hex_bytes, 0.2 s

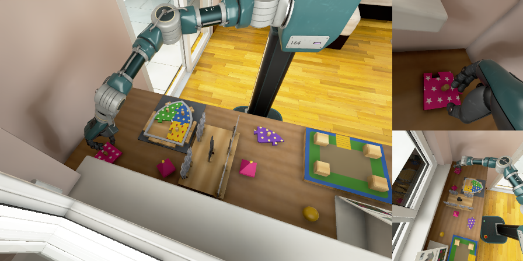R -380 608 341, 0 100 0, -93 0 -37, 28, tips 15 26 124, 24 68 126, 6 68 125, -10 41 65, -21 39 59. Base. Camera 669, -4 84 54, 100 5 0

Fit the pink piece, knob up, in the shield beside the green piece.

8388C982B8077FE7DAB508008008008008008008008008008017F2813800800800800800800
